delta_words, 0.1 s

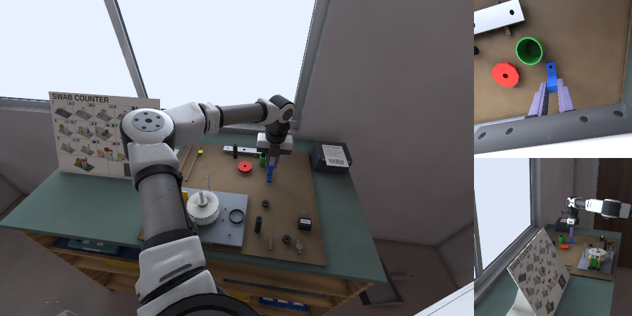R 123 523 518, 0 100 0, 99 0 -14, 17. Base. Head -20 43. Camera 595, 0 69 73, 100 0 0

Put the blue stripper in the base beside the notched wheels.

R left 7 up 18 near 7 close 16 B500500500 E499500
